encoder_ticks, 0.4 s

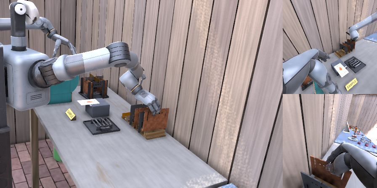R joints 108 79 -123 101 -120 85 -20, 566 -436 150, 47 -25 -85, -27 -95 13, 0, tips 17 39 123, 24 53 125, 6 51 124, -13 49 121. L joints -31 106 56 132 133 -53 21, 420 164 331, -21 -41 -89, -86 51 -4, 96, tips 17 13 122, 29 -106 123, 6 -107 125, -18 -107 121. Torso joints 659. Camera -645 -1295 751, 74 59 -33, 65 -75 10
3278,2945,651,3198,679,3012,1824,0,17,39,123,24,53,125,6,51,124,-13,49,121,1700,3251,2689,3546,3561,1449,2283,96,17,13,122,29,-106,123,6,-107,125,-18,-107,121,659

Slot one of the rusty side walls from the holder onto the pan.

3373,3016,686,3217,707,3086,1712,0,23,74,104,22,30,113,6,40,118,-12,43,118,1700,3249,2689,3546,3560,1449,2283,96,17,13,122,29,-106,124,6,-107,125,-18,-107,121,659
